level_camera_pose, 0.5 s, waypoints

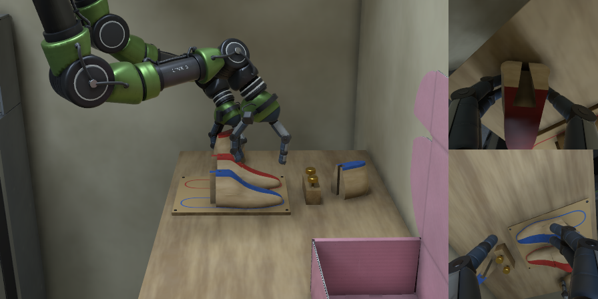R 75 506 1361, 1 100 0, -95 1 31, 85, tips 0 -52 146, 12 51 147, -12 51 146. L 1 636 1757, 0 100 0, 72 0 -69, 55, tips 0 36 145, 12 -36 147, -12 -35 147. Base. Camera 669, -1 34 94, 100 2 0
R519627590501600500405501531085t500500500i500500500m500500500 L500659689500600500572500431055t500500500i500500500m500500500 B500500500

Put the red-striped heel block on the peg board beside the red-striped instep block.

L497634681500600500563500423040t500475493i500523495m500522495
